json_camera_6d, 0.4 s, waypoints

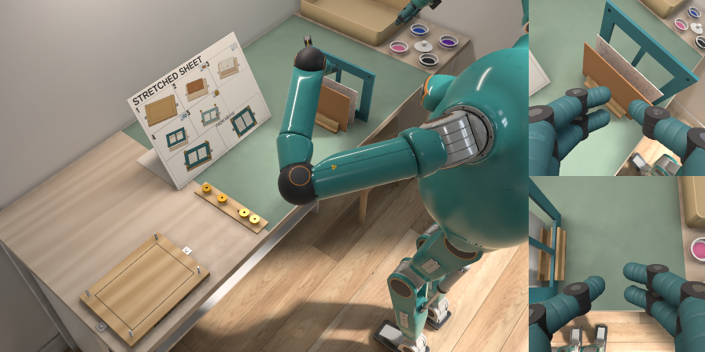R 419 -479 1628, -38 35 86, 62 -59 51, 15, tips 0 -19 144, 12 14 145, -12 14 145. L 144 -280 1464, 16 -8 98, 97 -15 -18, 15, tips 0 19 144, 12 -13 145, -12 -13 145. Base. Camera 1990, -2 -67 -74
{"right": {"position": [0.419, -0.479, 1.628], "rotation": [-0.684, -0.730, -0.008, 0.624, -0.590, 0.513], "gripper": 0.015, "thumb": [0.000, -0.019, 0.144], "index": [0.012, 0.014, 0.145], "middle": [-0.012, 0.014, 0.145]}, "left": {"position": [0.144, -0.280, 1.464], "rotation": [-0.163, -0.985, -0.054, 0.973, -0.151, -0.176], "gripper": 0.015, "thumb": [0.000, 0.019, 0.144], "index": [0.012, -0.013, 0.145], "middle": [-0.012, -0.013, 0.145]}, "base": [0.000, 0.000, 0.000]}

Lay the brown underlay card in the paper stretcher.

{"right": {"position": [0.419, -0.479, 1.628], "rotation": [-0.684, -0.729, -0.009, 0.622, -0.590, 0.514], "gripper": 0.020, "thumb": [0.000, -0.019, 0.145], "index": [0.012, 0.018, 0.147], "middle": [-0.012, 0.018, 0.147]}, "left": {"position": [0.213, -0.315, 1.567], "rotation": [-0.498, -0.850, 0.169, 0.865, -0.501, 0.032], "gripper": 0.021, "thumb": [0.000, 0.020, 0.145], "index": [0.012, -0.018, 0.146], "middle": [-0.012, -0.018, 0.146]}, "base": [0.000, 0.000, 0.000]}
